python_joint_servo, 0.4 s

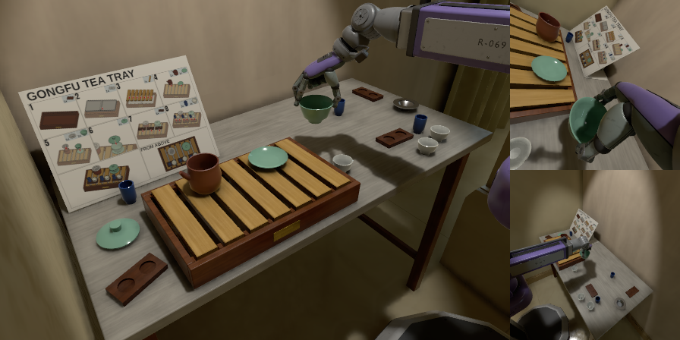R joints 5 86 13 27 -60 -51, 619 38 167, 0 -1 -100, 79 61 -1, 83, tips 15 -1 122, 24 99 121, 6 96 123, -8 28 65, -17 31 57. Torso joints 683. Base. Camera 55 735 575, 62 -53 -58, -66 -75 -3
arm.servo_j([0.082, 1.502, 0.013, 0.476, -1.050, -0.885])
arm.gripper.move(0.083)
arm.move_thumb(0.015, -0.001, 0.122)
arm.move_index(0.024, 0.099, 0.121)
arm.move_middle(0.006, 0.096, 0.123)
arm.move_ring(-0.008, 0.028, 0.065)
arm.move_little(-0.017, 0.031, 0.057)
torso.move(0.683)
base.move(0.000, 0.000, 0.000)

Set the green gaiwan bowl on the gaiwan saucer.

arm.servo_j([-0.129, 1.512, 0.014, 0.376, -0.968, -0.657])
arm.gripper.move(0.068)
arm.move_thumb(0.016, 0.011, 0.123)
arm.move_index(0.024, 0.095, 0.122)
arm.move_middle(0.006, 0.090, 0.123)
arm.move_ring(-0.008, 0.028, 0.063)
arm.move_little(-0.016, 0.031, 0.058)
